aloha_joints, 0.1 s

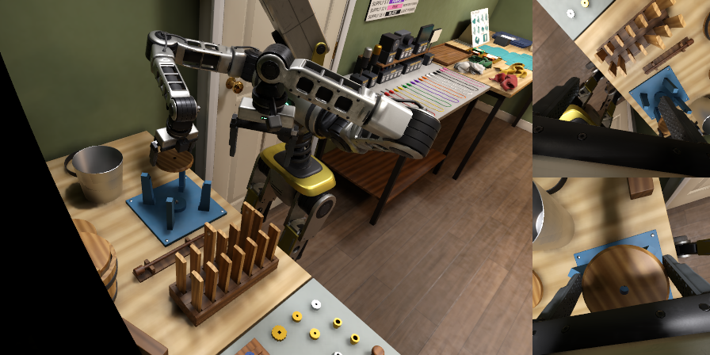R joints 101 26 -103 106 -87 99 -13, 398 -129 174, 1 -34 -94, -100 -4 1, 109. L joints 142 50 -109 105 -53 102 -81, 360 220 392, 0 0 -100, 71 -71 0, 110. Torso joints 466. Base. Camera 812 711 864, -55 -56 -62, -78 61 14
[2.475, 0.868, -1.910, 1.841, -0.925, 1.782, -1.415, 1.00, 1.765, 0.447, -1.794, 1.857, -1.514, 1.731, -0.231, 0.99, 0.466, 0.000, 0.000, 0.000]

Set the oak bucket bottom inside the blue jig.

[2.476, 0.867, -1.910, 1.840, -0.924, 1.782, -1.414, 1.00, 1.740, 0.352, -1.790, 1.775, -1.539, 1.715, -0.268, 0.95, 0.466, 0.000, 0.000, 0.000]
